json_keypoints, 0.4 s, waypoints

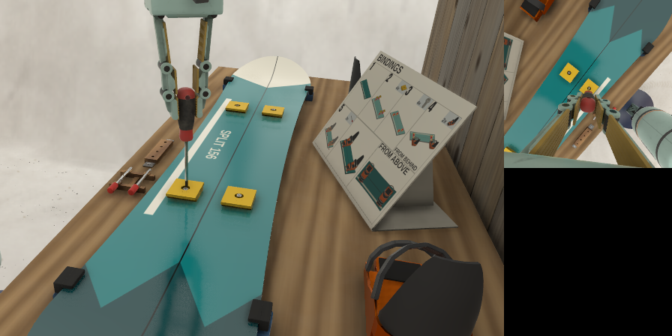R 26 -614 191, 0 -2 -100, -48 88 -2, 31. Base. Camera -764 -834 483, 88 10 -46, 14 -99 7
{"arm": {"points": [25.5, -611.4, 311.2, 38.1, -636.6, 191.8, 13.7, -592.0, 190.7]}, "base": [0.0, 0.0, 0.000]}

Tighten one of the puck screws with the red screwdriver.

{"arm": {"points": [21.2, -610.0, 311.6, 43.1, -621.2, 192.2, 3.9, -602.9, 191.1]}}
